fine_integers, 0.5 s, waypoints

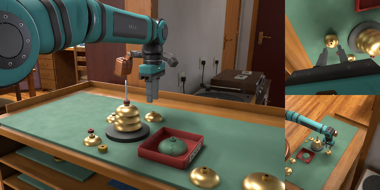R 870 12 92, -1 0 -100, -100 2 1, 33. Camera 137 -337 341, 85 45 -28, 47 -89 -1
87040,1215,9204,21981,-22371,-101,3264

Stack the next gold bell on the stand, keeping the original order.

87440,1159,7164,21798,-22585,8,3264
